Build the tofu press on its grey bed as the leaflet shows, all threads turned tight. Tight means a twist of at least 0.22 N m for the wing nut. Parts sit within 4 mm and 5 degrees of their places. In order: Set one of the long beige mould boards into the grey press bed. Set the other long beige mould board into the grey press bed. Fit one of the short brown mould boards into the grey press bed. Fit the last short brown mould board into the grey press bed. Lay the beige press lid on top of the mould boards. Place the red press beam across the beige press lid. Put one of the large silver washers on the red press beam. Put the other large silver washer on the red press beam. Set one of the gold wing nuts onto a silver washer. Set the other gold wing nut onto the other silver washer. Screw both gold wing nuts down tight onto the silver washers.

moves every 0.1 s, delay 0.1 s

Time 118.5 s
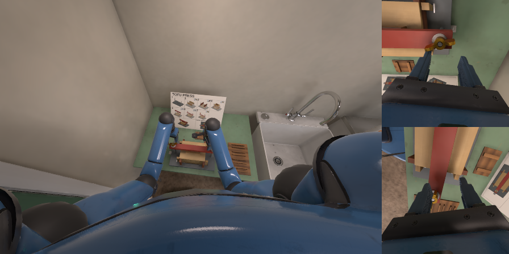C557 R526694337499600500468500595057e548655264 L468694340499600500403499523056e451652261

R525499512501493500500 L491501467500489499500
R528499503500493500500 L482500475500489500500
R527500495500493500500 L476500487499490500500
R519501484500493500500 L475500501499489500500
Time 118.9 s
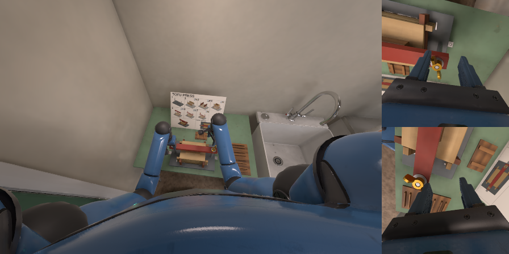C557 R537694341499600500458500591056e550655264 L463694328500600501400500506056e448654251

R510501475500493499500 L478500512500489500500
R495501472500493499500 L486500520500489501500
R482500475500493500500 L494499525500489501500
R474500479500493500500 L502499526500489500500
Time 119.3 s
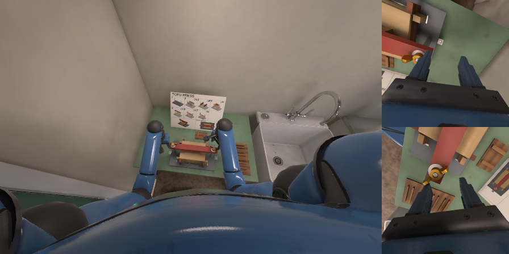C557 R538694331499600500448499586056e551656254 L455694334500600500401500489056e447653258

R471500485500493500500 L510500523500489500500
R471500498500493500500 L520500514500489500500
R475500512499493500500 L527500503501489500500
R484500522499493501500 L526500490501489500500
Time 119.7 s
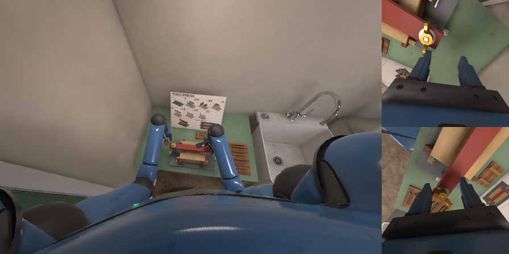C557 R526694328500600500439500580057e550656256 L461694342499600500404499472055e450651264

R495499526500492501500 L521501477500489500500
R508499525501493500500 L515500470500489500500
R518500521501493500500 L511500469500490499500
R524500513500493500500 L503500475500494499500
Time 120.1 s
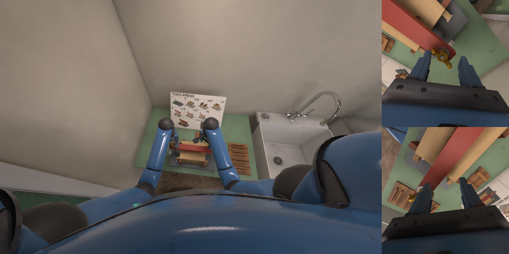C557 R526694338500600500431500572057e548655264 L469694331499600500410499456056e450653254

R527500505500493500500 L495500484
R524500492500493500500 L493500492
R518500480500493500500 L496500499
R506500473500493499500 L502500509
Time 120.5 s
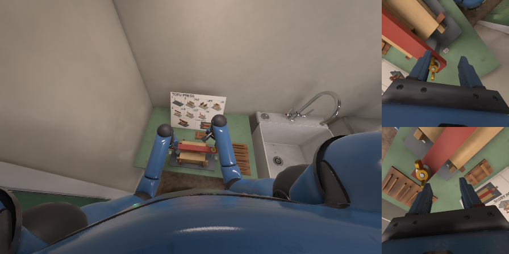C557 R536694338499600500424499565056e550655260 L468694326500600500412500453056e449654250

R493500470500492499500 L507500518
R484500471500492500500 L506499522
R480500474500493500500 L502499521
R481500485 L499500513
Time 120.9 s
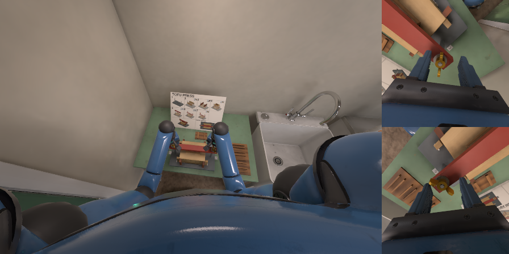C557 R533694326499600500417499555056e552656249 L470694333500600500411500453056e450652259

R484500497 L499500504
R490500501
hold
hold
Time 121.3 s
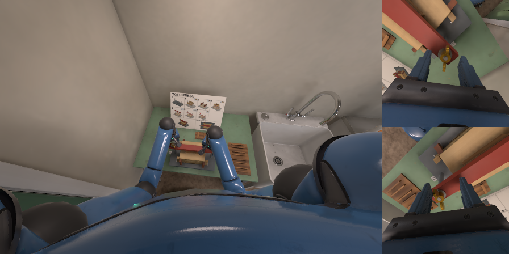C557 R527694323500600500416500554057e552656250 L470695336500600500411500454056e451652260

hold
R499500501
R499500502
R508500503
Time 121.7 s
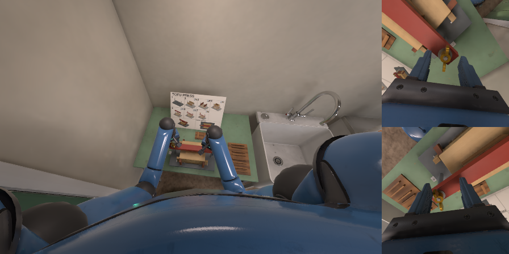C557 R527695324500600500416500554057e552656251 L470694336500600500411500454056e451652260

R519500504
R522500507
R520500509
R512499506
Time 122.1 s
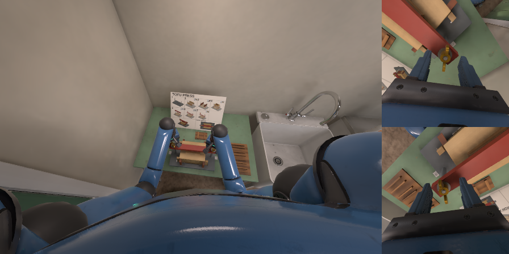C557 R536695327499600500416499554056e551656251 L470694336500600500411500454056e451652260

hold
hold
hold
R500500500
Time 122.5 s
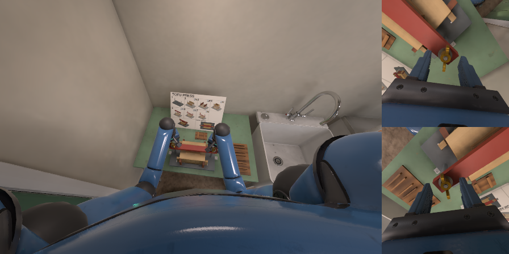C557 R536694327500600500416500554056e552656251 L470695336500600500411500454056e451652259

R500501500500499500475 L500500500500500500475
R500506501500496500500 L500506500500498501500
R500511501500493500500 L500511499500497501500
R500509500500494500500 L500508499500498500500
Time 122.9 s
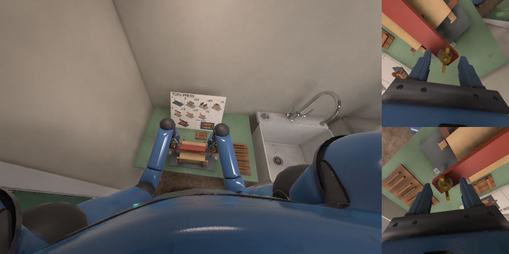C557 R536697328500600500413500549051e551656251 L470697335499600500413499451056e451652259

L500504500
R500501500
hold
R500500500
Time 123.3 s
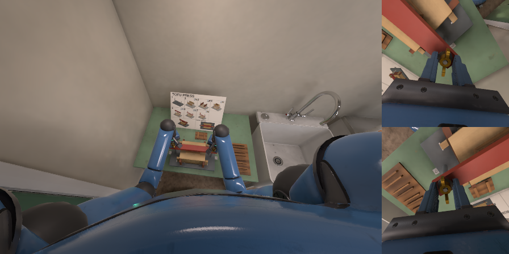C557 R536698328500600500412500547031e552656251 L470698336499600500413500451031e451652259

R500499500500500500469 L500499499500500500469
hold
hold
hold
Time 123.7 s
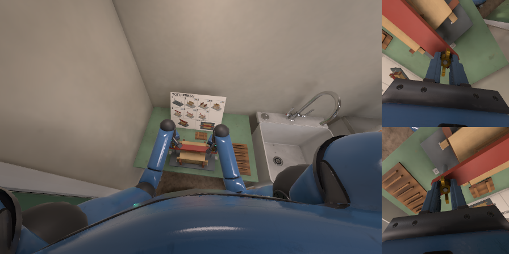C557 R536698327500600500412500547021e551656251 L470698335499600500413500451021e451652259

hold
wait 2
R499500500500515500500 L500500500500514500500
R499500500500529500500 L500500500499529500500
R499500500500534500500 L500500500499534500500
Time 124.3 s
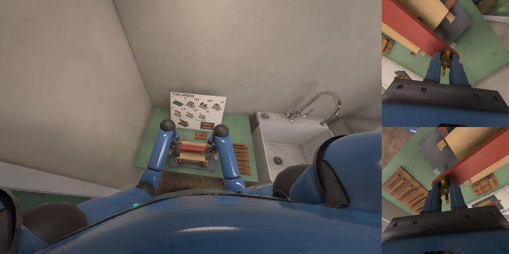C557 R536698328500600500424500564021e551656251 L470698336499600500404499470021e451652259

R499500499500535500500 L500500500500535500500
R500500499500535500500 L500500500500534500500
R500500499500535500500 L500500500500534500500
R500500499500534500500 L500500500500534500500
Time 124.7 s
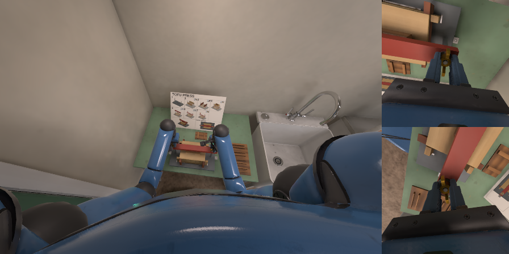C557 R536698328500600500466500594021e552656251 L470698335499600500402499522021e451652259

R500500499500534500500 L500500500500535500500
R500500499500535500500 L500500499500535500500
R500500499500533500500 L500499499500533500500
R500500499499525500500 L500499499500524500500
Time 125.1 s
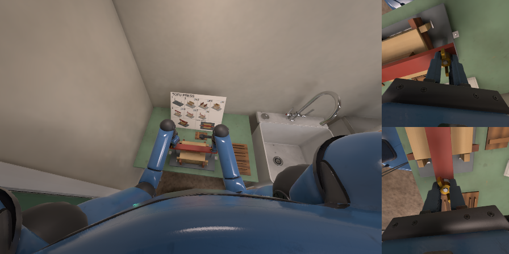C557 R536698328500600500517500599020e552656251 L470698335500600500426500567020e451652258

R500500498499516500500 L500499500500516500500
R501500498500513500500 L500499500500513500500
R501500498500512500500 L500499500500513500500
R501500498500512500500 L500499500500513500500
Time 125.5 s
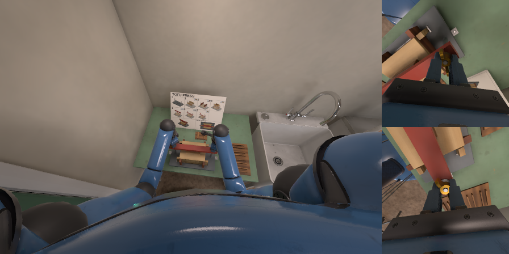C557 R536698328500600500536500593020e552656251 L470698335500600500441500581020e451652259

R500500498499513500500 L500499499500513500500
R500500499500496500500 L500499499500496500500
hold
hold
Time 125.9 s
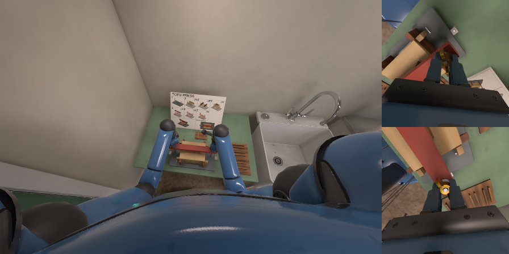C557 R536698328500600501538499593020e552656250 L470698335500600500442500581020e451652259

hold
hold
R500499499500506500500
R500499499500514500500
R500499499500519500500
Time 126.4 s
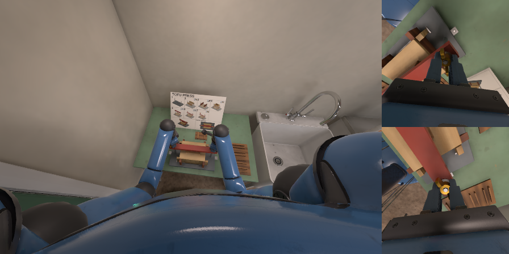C557 R536698328500600501546500589020e551656250 L470698335500600500442500581020e451652258

R500499499500520500500
R500499499500498500500 L500499499500500500500
hold
hold
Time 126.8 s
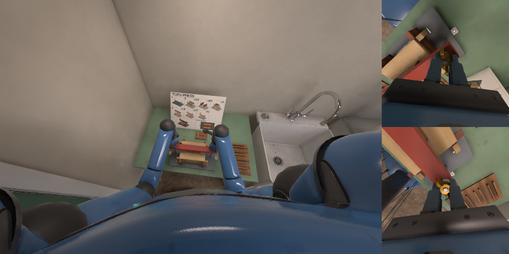C557 R536698328500600501550499586020e552656250 L470698335500600500442500581020e451652258

R500499499500499500500
hold
R500499499500499500530 L500499499500500500530
hold
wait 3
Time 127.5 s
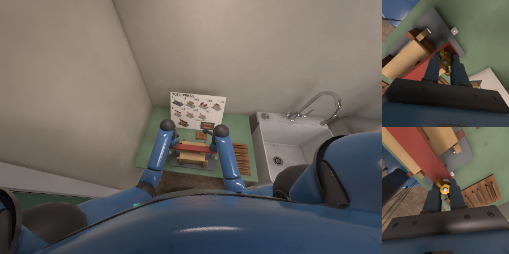C557 R536698328500600501550500587035e552656250 L470698335500600500442500581039e451652259

hold
hold
hold
hold
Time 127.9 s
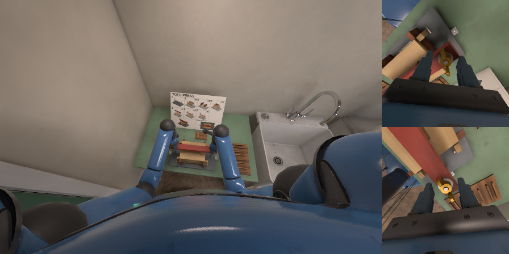C557 R536698328500600501549499587050e552656251 L470698335500600500442500581050e451652259

hold
hold
R500497500 L500497500
R500493500 L500493500
R500487500 L500487500
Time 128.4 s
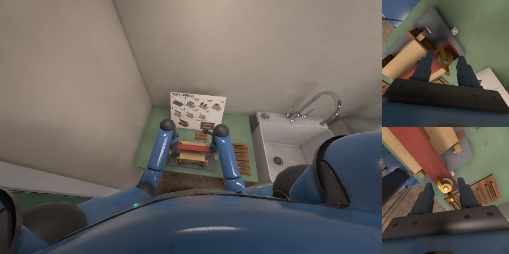C557 R536697328500600501549499587050e552656251 L470697335500600500442500581050e451652259

R500483500501500499500 L500483500501500500500
R504483501505500497500 L501484498506500498500
R510485502511500494506 L502486495513500496506
R515488503514500492500 L503487493516500495500
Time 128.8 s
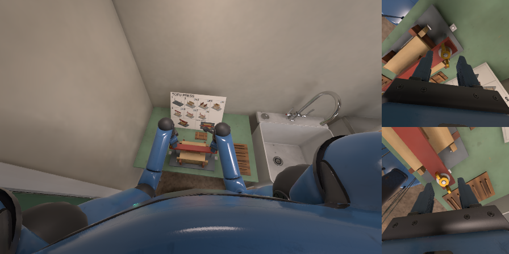C557 R539690328504599509549490586050e552656248 L470690334503599510442493581050e449654253

R518490503515500492500 L503486492517500495500
R519491503516500492500 L503486493517500495500
R520492504516500492500 L503486494516500495500
R520493505515500492500 L503486495516500495500
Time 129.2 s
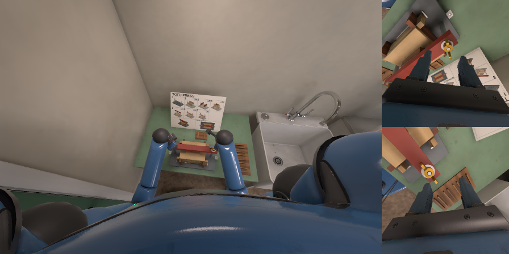C557 R547686331516593532546464581056e555654238 L471684332510593535441478577056e446656239

R520493505515501491500 L502486494516500495500
R520493504515501491500 L502486494517500495500
R519492503515500492500 L503486494517500495500
R516493502513499493500 L502487494514501495500
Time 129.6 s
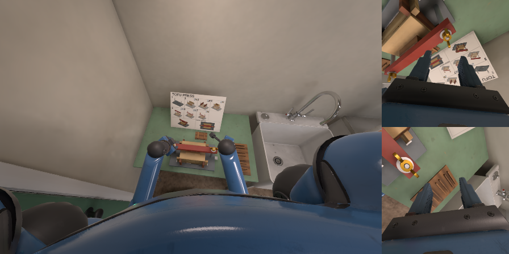C557 R556682332528579554540439569056e557652226 L473677329517579559438462569056e441655223

R512495501510500495500 L501490495510501496500
R507497501506500497500 L501495498506500498500
L501499500
hold
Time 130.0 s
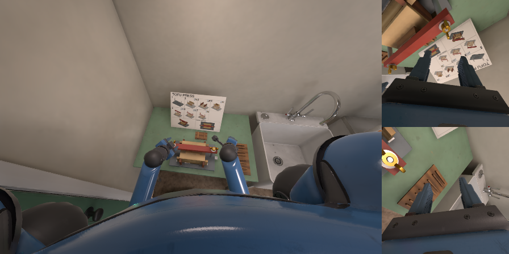C557 R559681333531574560538433564056e558650221 L473675328519574564437459566056e439653217

hold
hold
hold
hold
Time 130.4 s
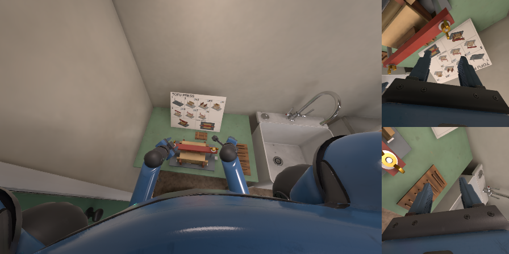C557 R559681333531574560538433564056e558650221 L473675328519574564438459566056e439653216

hold
hold
hold
hold
hold
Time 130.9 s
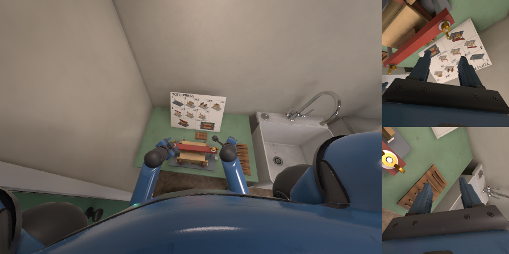C557 R559681333531574560538433564056e558650221 L473675328519574564438459566056e439653216

hold
hold
hold
hold
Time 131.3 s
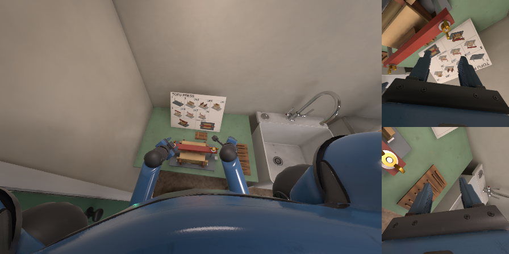C557 R559681333531574560538433564056e558650221 L473675328519574564438459566056e439653217

hold
hold
hold
hold
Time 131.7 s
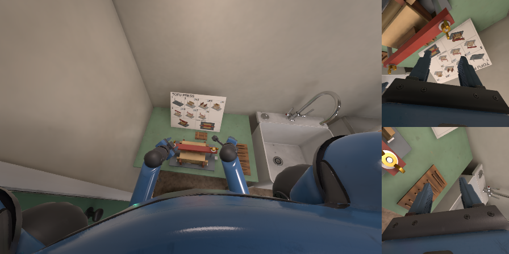C557 R559681333531574560538433564056e558650221 L473675328519574564438459566056e439653216

done
